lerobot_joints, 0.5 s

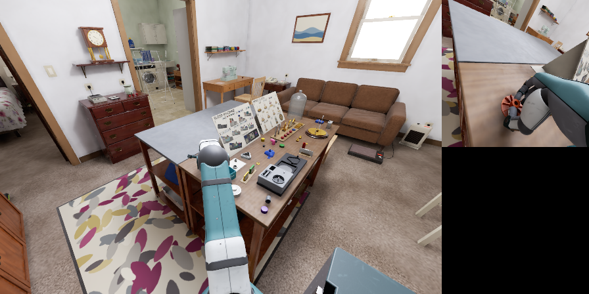R joints 40 51 74 17 19, 619 -445 6, 17 12 -98, 57 -82 0, 9, tips 18 29 106, 18 62 108, 6 43 74. Torso joints 485. Base. Head -49 33. Camera -21 105 680, 56 -64 -53, -76 -65 -1
{"j1.pos": 40.0, "j2.pos": 51.3, "j3.pos": 73.9, "j4.pos": 16.7, "j5.pos": 19.1, "grip.pos": 9, "thumb_x.pos": 17.6, "thumb_y.pos": 28.9, "thumb_z.pos": 105.8, "index_x.pos": 18.0, "index_y.pos": 62.1, "index_z.pos": 107.6, "middle_x.pos": 6.4, "middle_y.pos": 43.4, "middle_z.pos": 74.0, "t1.pos": 485.0, "forward.pos": 0.0, "left.pos": 0.0, "turn_left.pos": 0.0, "pan.pos": -49.2, "tilt.pos": 32.6}

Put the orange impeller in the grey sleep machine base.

{"j1.pos": 39.9, "j2.pos": 51.5, "j3.pos": 74.0, "j4.pos": 16.5, "j5.pos": 19.1, "grip.pos": 0, "thumb_x.pos": 17.7, "thumb_y.pos": 36.9, "thumb_z.pos": 103.9, "index_x.pos": 19.2, "index_y.pos": 54.4, "index_z.pos": 104.5, "middle_x.pos": 6.4, "middle_y.pos": 43.4, "middle_z.pos": 68.4, "t1.pos": 484.9, "forward.pos": 0.0, "left.pos": 0.0, "turn_left.pos": 0.0, "pan.pos": -49.2, "tilt.pos": 32.6}
